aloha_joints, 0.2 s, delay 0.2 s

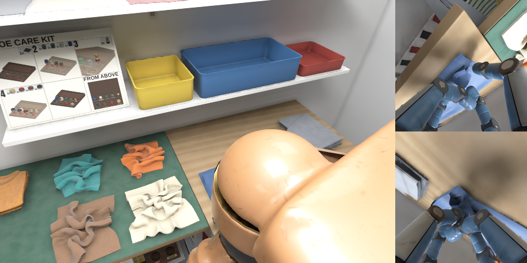R joints 95 67 -138 140 -4 -63 -17, 498 -311 43, 69 0 -72, 1 100 0, 0, tips 0 -4 175, -20 0 142, -2 15 179, -42 0 179. L joints -86 -35 23 143 -24 -94 -27, 399 87 41, 64 0 -77, 0 100 1, 62, tips 0 42 179, -20 0 142, 0 -40 179, -27 0 179. Torso joints 365. Base. Camera -88 411 920, 72 -27 -64, -35 -94 1
[-1.498, -0.606, 0.398, 2.498, -0.423, -1.643, -0.472, 0.32, 0.000, 0.042, 0.179, -0.020, 0.000, 0.142, 0.000, -0.040, 0.179, -0.027, 0.000, 0.179, 1.662, 1.171, -2.413, 2.438, -0.068, -1.098, -0.298, 0.00, 0.000, -0.004, 0.175, -0.020, 0.000, 0.142, -0.002, 0.015, 0.179, -0.042, 0.000, 0.179, 0.365, 0.000, 0.000, 0.000]

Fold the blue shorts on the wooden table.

[-1.498, -0.606, 0.398, 2.499, -0.423, -1.643, -0.471, 0.33, 0.000, 0.043, 0.179, -0.021, 0.000, 0.142, 0.000, -0.042, 0.179, -0.028, 0.000, 0.179, 1.662, 1.171, -2.413, 2.439, -0.068, -1.098, -0.298, 0.09, 0.000, -0.015, 0.177, -0.020, 0.000, 0.142, 0.000, 0.022, 0.180, -0.042, 0.000, 0.179, 0.365, 0.000, 0.000, 0.000]
